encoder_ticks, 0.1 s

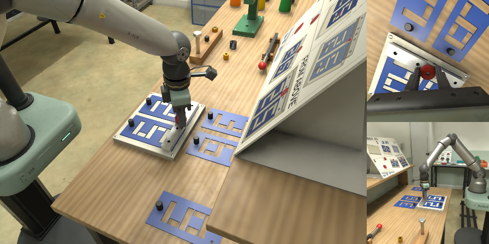R joints 0 38 42 106 -33 49 -156, 465 266 53, 0 0 -100, 56 -83 0, 33. Torso joints 432. Base. Camera 745 -244 600, -34 63 -70, 91 42 -6
2047,2476,2528,3254,1675,2608,278,33,432,0,0,2048

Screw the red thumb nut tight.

1999,2452,2462,3255,1730,2589,520,1,432,0,0,2048
